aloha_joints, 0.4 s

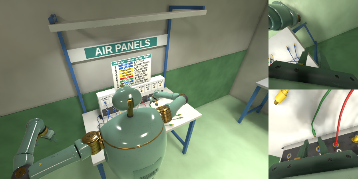R joints 70 70 -82 90 80 -55 49, 550 -465 94, 48 -4 -87, 10 100 1, 31. L joints 83 105 -68 114 137 -105 3, 327 499 277, 15 -14 -98, 65 76 -1, 31. Torso joints 339. Base. Camera -472 201 1079, 76 -33 -55, -43 -90 -4
[1.453, 1.841, -1.184, 1.996, 2.387, -1.834, 0.053, 0.28, 1.230, 1.230, -1.433, 1.575, 1.391, -0.969, 0.858, 0.28, 0.339, 0.000, 0.000, 0.000]

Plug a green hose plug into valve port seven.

[1.453, 1.840, -1.184, 1.995, 2.387, -1.834, 0.053, 0.28, 1.125, 1.194, -1.439, 1.518, 1.177, -0.738, 0.879, 0.28, 0.339, 0.000, 0.000, 0.000]
